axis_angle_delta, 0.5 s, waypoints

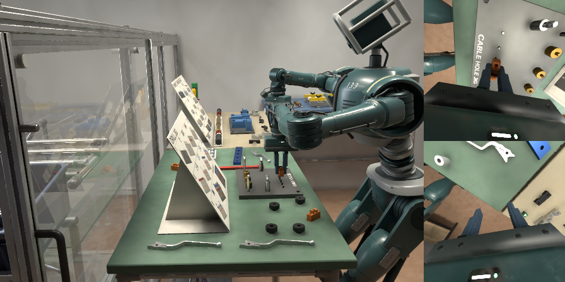R 300 -399 136, 0 -1 -100, 77 -64 1, 56. L 351 52 55, 0 1 -100, 100 0 0, 15. Base. Camera 546 1376 493, 3 -97 -24, -100 -2 -4

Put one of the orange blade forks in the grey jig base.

right position: 0.0 0.1 0.0; rotation: 0.76 -0.28 0.58 0.4
left position: 0.0 0.0 -0.5; rotation: -0.35 -0.19 -0.92 0.1; gripper: 0.0
base: 0.0 -0.1 0.0
